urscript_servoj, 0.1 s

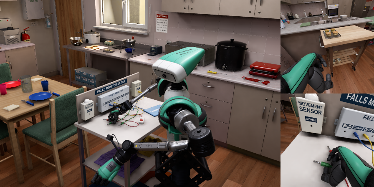R joints 31 82 -59 107 -159 44 -58, 478 -429 4, 33 25 -91, 59 -80 -1, 11, tips 18 28 107, 18 65 108, 6 43 73, -10 40 64, -21 39 57. L joints 68 109 -81 133 38 -50 120, 418 436 165, 44 -26 -86, -50 -86 0, 13, tips 17 -27 107, 17 -67 108, 7 -44 74, -10 -41 66, -21 -39 60. Torso joints 291. Base. Camera 193 1443 998, 3 -93 -37, -100 -3 1
servoj([0.5357, 1.4327, -1.0329, 1.8657, -2.7730, 0.7646, -1.0204]) # right
rq_move(226) # right
set_thumb([0.018, 0.028, 0.107]) # right
set_index([0.018, 0.065, 0.108]) # right
set_middle([0.006, 0.043, 0.073]) # right
set_ring([-0.010, 0.040, 0.064]) # right
set_little([-0.021, 0.039, 0.057]) # right
servoj([1.1922, 1.9046, -1.4200, 2.3146, 0.6587, -0.8677, 2.0887]) # left
rq_move(219) # left
set_thumb([0.017, -0.027, 0.107]) # left
set_index([0.017, -0.067, 0.108]) # left
set_middle([0.007, -0.044, 0.074]) # left
set_ring([-0.010, -0.041, 0.066]) # left
set_little([-0.021, -0.039, 0.060]) # left
set_torso([0.291])
set_base([0.000, 0.000, 0.0000])

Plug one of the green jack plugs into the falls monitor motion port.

servoj([0.5351, 1.4312, -1.0332, 1.8641, -2.7746, 0.7639, -1.0197]) # right
rq_move(227) # right
set_index([0.017, 0.065, 0.108]) # right
set_middle([0.006, 0.043, 0.074]) # right
set_ring([-0.010, 0.040, 0.066]) # right
set_little([-0.022, 0.039, 0.059]) # right
rq_move(221) # left
set_index([0.018, -0.066, 0.108]) # left
set_ring([-0.010, -0.041, 0.065]) # left
set_base([0.000, 0.000, -0.0001])
